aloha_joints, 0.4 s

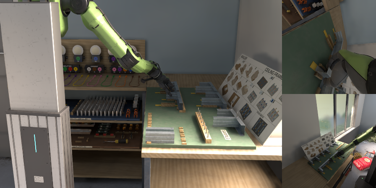R joints 0 40 71 -43 1, 426 -587 55, -17 -63 -76, 99 -11 -12, 34, tips 15 22 124, 24 72 125, 6 71 125, -10 40 66. Torso joints 888. Base. Camera -1393 -674 579, 95 14 -28, 15 -99 0
[-0.008, 0.698, 1.240, -0.758, 0.016, 0.35, 0.015, 0.022, 0.124, 0.024, 0.072, 0.125, 0.006, 0.071, 0.125, -0.010, 0.040, 0.066, 0.888, 0.000, 0.000, 0.000]

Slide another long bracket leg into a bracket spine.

[-0.113, 0.788, 1.396, -0.818, 0.078, 0.35, 0.015, 0.022, 0.124, 0.024, 0.071, 0.125, 0.007, 0.070, 0.125, -0.010, 0.040, 0.066, 0.888, 0.000, 0.000, 0.000]
